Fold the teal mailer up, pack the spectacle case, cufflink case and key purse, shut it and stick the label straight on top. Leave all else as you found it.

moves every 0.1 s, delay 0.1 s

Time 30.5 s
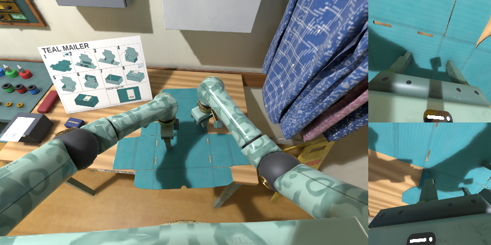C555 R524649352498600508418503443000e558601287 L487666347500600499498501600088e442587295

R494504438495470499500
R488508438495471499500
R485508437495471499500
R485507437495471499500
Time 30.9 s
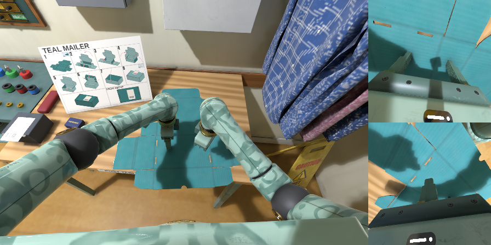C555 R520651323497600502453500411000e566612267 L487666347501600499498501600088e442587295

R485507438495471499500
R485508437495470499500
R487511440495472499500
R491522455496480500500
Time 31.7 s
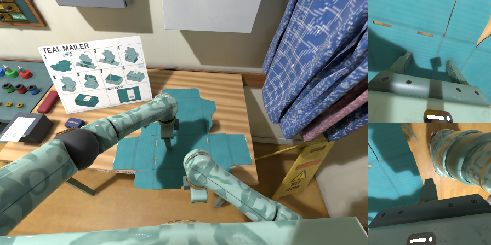C555 R513663290500600494502494400000e571616252 L487666347501600499498501600088e442587295

hold
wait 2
R500500502499500500500
hold
hold
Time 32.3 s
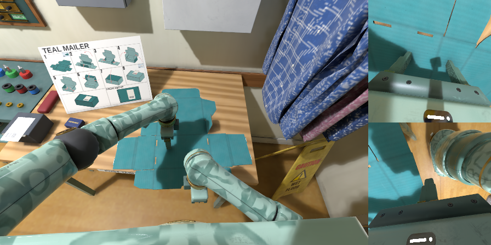C555 R513663290500600493502493400000e571616252 L487666347501600499498501600088e442587295

hold
R500508504
R500514507
R500511511
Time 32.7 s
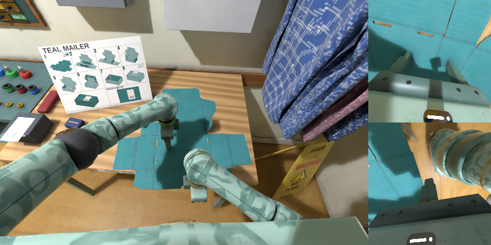C555 R513666292500600493502493400000e571616253 L487666347501600499498501600088e442587295

R500503513
R500495511501500500500
R500491510503500500500 L500511499
R499488508508500501500
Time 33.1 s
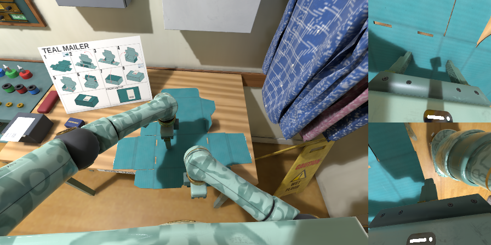C555 R513665294501600494503494400000e571615255 L487666347501600499498501600087e442587296

R498488508512500501500
R498488508516500501500
R498487508517500502500
R498485510512500502500
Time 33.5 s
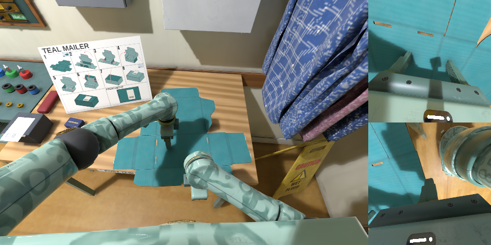C555 R513661296500599513503513401000e575615253 L487666347501600500498500600087e442587296

R498483512505501501500
R498482515
R498483518
R498485522
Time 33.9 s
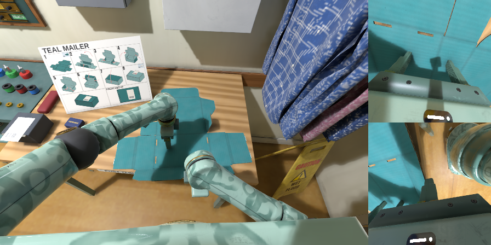C555 R513655299500599516502516401000e574615253 L487666347501600500498500600087e442587296

R498487525
R498491528497500500500
R499494529492500499500
R499496529489500499500
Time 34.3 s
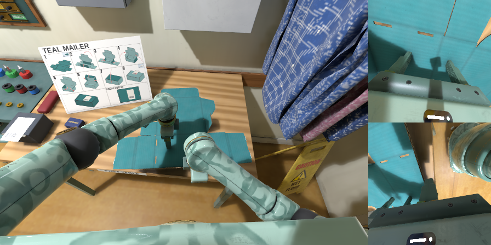C555 R513649308499599513503513401000e569615258 L487666347501600500498500600087e443587295

R500499529489500500500
R500504528493501500500
R500508527
R501513524
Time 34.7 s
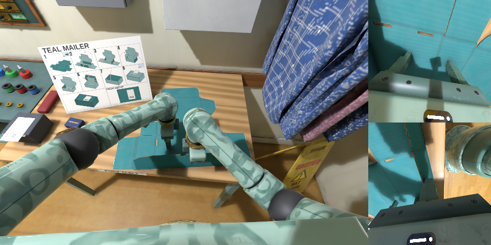C555 R512650320499600500502500400000e562611270 L487666347501600500498500600087e442587295

R501515521
R501517516
R501516512
R501512507
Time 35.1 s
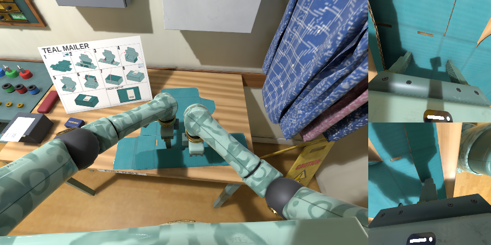C555 R512655326499600500502500400000e561609274 L487666347501600500498500600087e442587295

R502506503500500499500
R507490492
R513475478
R522475465
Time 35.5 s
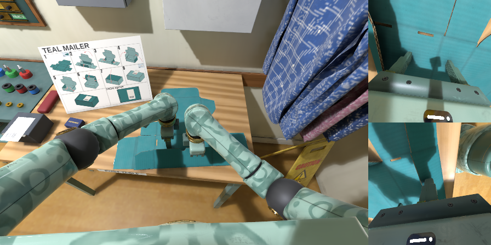C555 R514651322499600500503500400000e564610271 L488666347501600499498501600086e443587295

R526488458
R530506459e529511460
R531521464e533507461
R530535475499500500500e534501470
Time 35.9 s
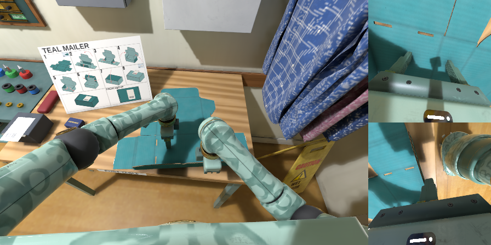C555 R526651306500600501503501400000e575614255 L487666347501600499498501600086e442587295

R526540488e530497482
R517528497e517497492
hold
R500501501
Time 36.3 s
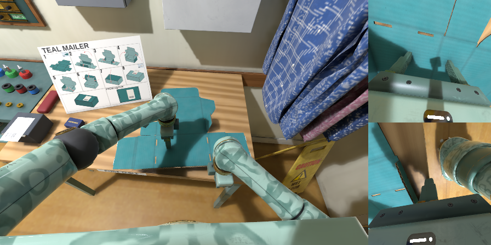C555 R533662303500600501503501400000e583614250 L487666347501600499498501600086e442587295

hold
R501500501501500499500
R504500504504500497500
R508500508508499495500
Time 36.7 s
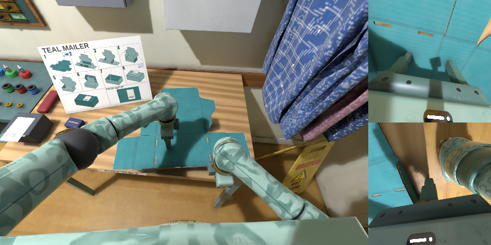C555 R534662303502600503503503400000e583614250 L487666347501600499498501600086e442587295

R510500510510499493500
R511501512511499494500
R513501517508500500500
R514501522505499507500
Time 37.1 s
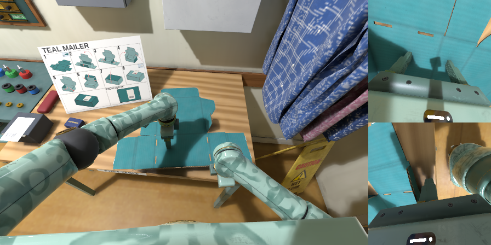C555 R538662308508598517504517401000e588612250 L487666347501600499498501600086e442587295

R512500525502499510500
R508499527500499511500
R500497529496499512500
R493497531493499512500
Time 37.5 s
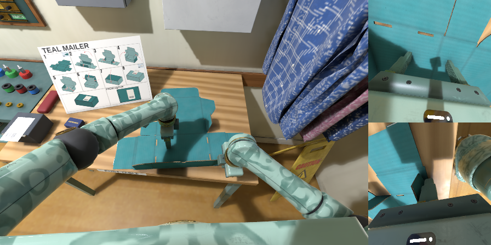C555 R541662317494598518503518402000e593609254 L487666347501600499498501600086e442587295

R483498530490499510500
R475499526488499507500
R469500517486499503500
R467501508487499498500
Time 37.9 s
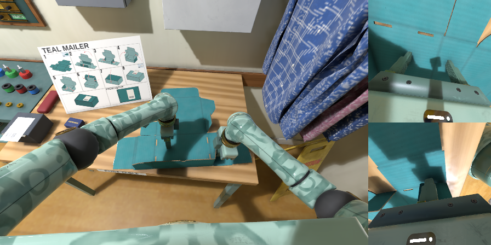C555 R532661329482598500503500400000e584607270 L487666347501600499498501600086e442587295

R468501499492499492500
R470502491497499488500
R475502484499500489500
R481501481500500492500
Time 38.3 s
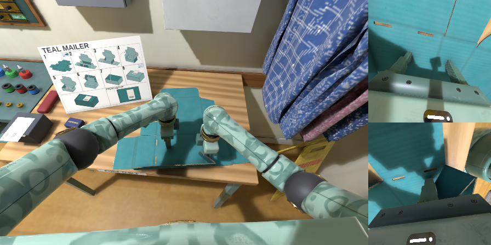C555 R520662326495600492504492400000e571607276 L487666347501600499498501600086e442587295

R489500487
R498500498500500500500
R513500513499500506500
R525499525499501510500
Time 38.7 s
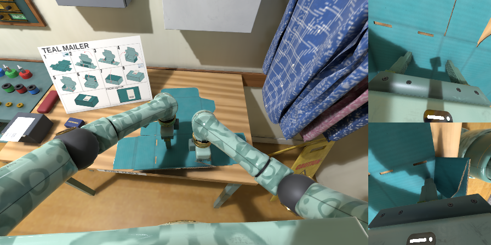C555 R519662324495600492504492400000e571607276 L487666347501600499498501600087e443587295

R518498526502500505500
R502498520505500497500 L500509498
R490498515506500493500 L500504498
R488498514506500492500 L497497497501497500460
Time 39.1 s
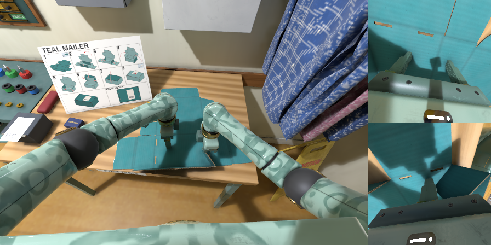C555 R522661332494600496504496400000e573606278 L487666347501600499498501600087e442587295

R482499508504500495500 L482489494501487500460
R476500501502500498540 L466481492501477500460
R480502495501500499540 L456481490501471500460
R490504492501500500540 L455483490500469500460
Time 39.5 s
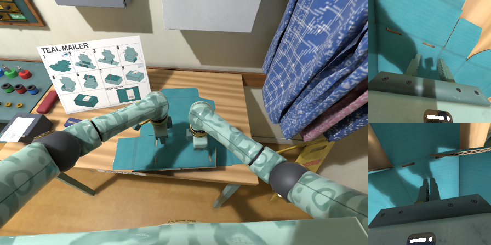C555 R514661334500600500503500400036e564604281 L476660344500600501471500596015e426588292

R498508494500500500530 L461489490501469499485e458496488
R501510497 L469494490502471499500
L482498493501482499500
R500502500 L493499497
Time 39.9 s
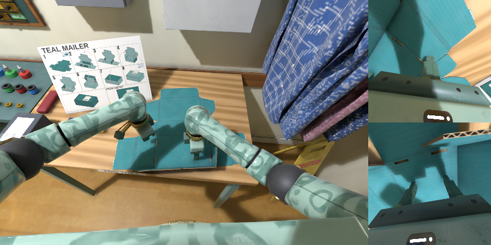C555 R513665333500600500503500400066e563605280 L463657340501600503437499578000e412587288

hold
L501500500500500500500
hold
R500500499
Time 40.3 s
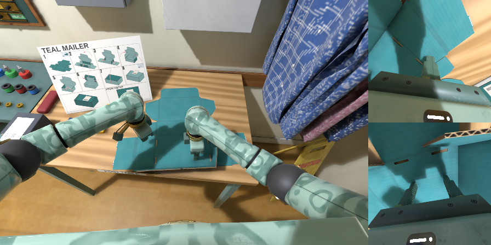C555 R513665333500600500503500400066e563605280 L463657340501600502437499577000e412587287

hold
R500500498
R500500497
hold
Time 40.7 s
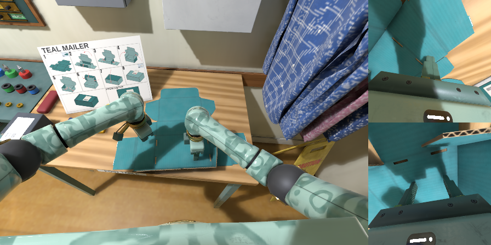C555 R513665332500600500503500400066e563605280 L463657340501600502437499577000e412587287

hold
hold
R500504500 L488500494501488499500
R500508500 L476500489502475499500
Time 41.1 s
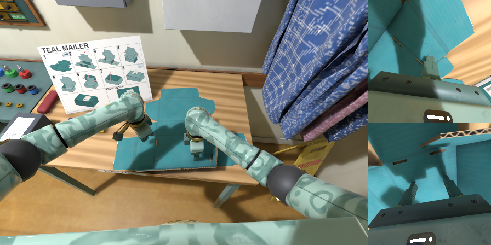C555 R513665332500600500503500400065e563605280 L461657340502600503432499574000e410587287

R500509500500500500500 L469500487503469498500
L470501490503470498500
L470502490502470498500
L470501490502470498500
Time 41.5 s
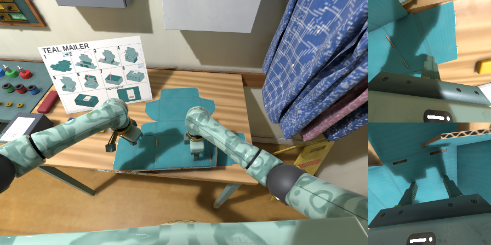C555 R513665333499600500503500400065e563605281 L450657336502600507409499542000e401587281

L470502489502470498500
L469504491502472499500
L460512493502480503500
L455519495501490507500
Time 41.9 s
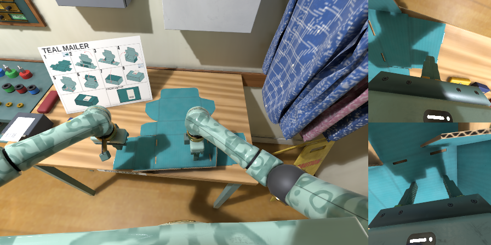C555 R513665333499600500503500400065e563605281 L434659331498599511400498500000e390586271

L469521497
L490519500
L502511502
L505504502
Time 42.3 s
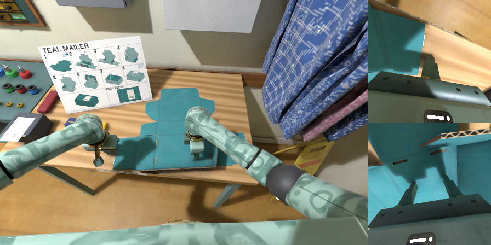C555 R513665333499600500503500400065e563605281 L427667330494599510400494497000e390587269

L509500502
L513500502
L510497502
L504493501500500498500
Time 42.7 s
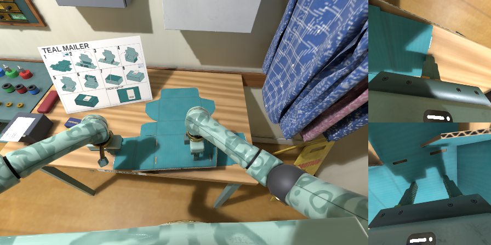C555 R513665333499600500503500400065e563605281 L430667330493599510400493497000e392588270

L504491501500500492500
L504491501500500488500
L506490501500500484500
L507488501500500483500
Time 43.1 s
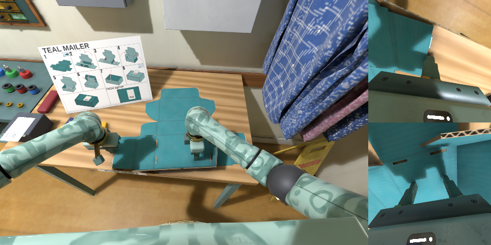C555 R513665333500600500503500400065e563605281 L430663330504599511400504496000e389586268

L510485501501501488500
L512483501
L516483501500500498500
L518484501
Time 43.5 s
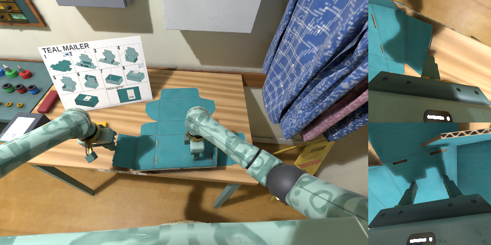C555 R513665333500600500503500400065e563605281 L434655331517598512402517497000e385583266

L522486501
L526488501500500500500
L529491502500500504500
L526492502499500507500
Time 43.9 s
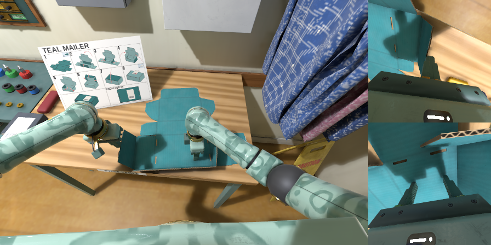C555 R513665333500600500503500400065e563605281 L443650331514598512401515496000e388583270

L517496502499500506500
hold
L502501501
hold
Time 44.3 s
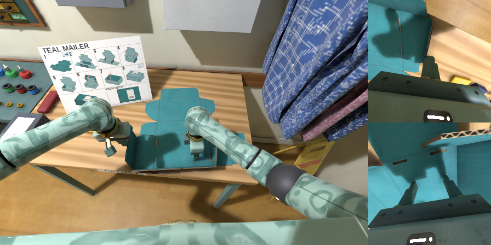C555 R513665333499600500503500400065e563605281 L447648331508599511400509496000e391584274

L499501499499502500500
L492506487497512503500
L484511474494523506500
L484512467493529507500
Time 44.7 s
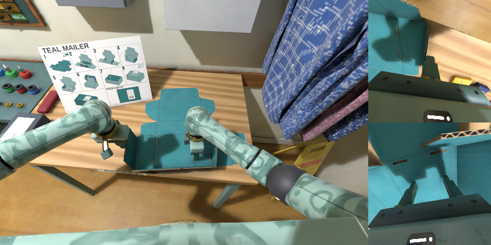C555 R513665333499600500503500400065e563605281 L444650325506600506401505512000e389583272

L488512465494530507500
L498512464497530504500
L506511462498531502500
L511511463499532501500
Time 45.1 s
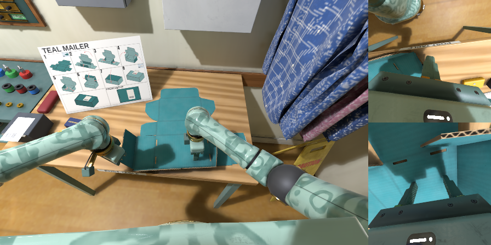C555 R513665333499600500503500400065e563605281 L442655310501600501416500554000e385583267

L515510466499532500500
L520510474499531501500
L525510483500531502500
L532510493501531503500
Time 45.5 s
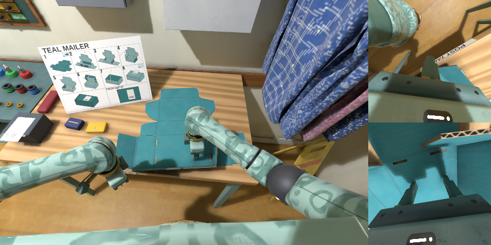C555 R513665333499600500503500400065e563605281 L450659298499600501449499586000e387587265

L536510500500530503500
L538510503500531503500
L535509504502529504500
L520506510507518506500
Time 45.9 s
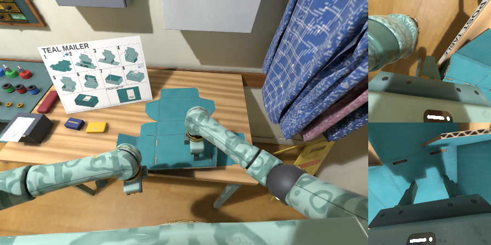C555 R513665333499600500503500400065e563605281 L465663298495600504491496600000e400593272

L502502517512506506500
L488500522511501501500
L483500523507501494500
L485499525503501490500
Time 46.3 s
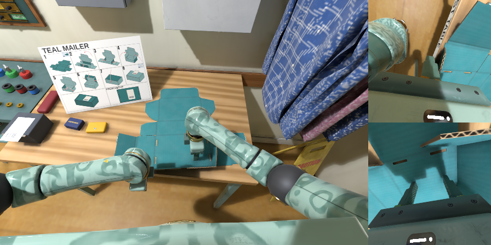C555 R513665333499600500503500400065e563605281 L463664306494598518498482598000e399593272

L490499526500501488500
L498497529497501488500
L504497531494501488500
L514498531491501489500
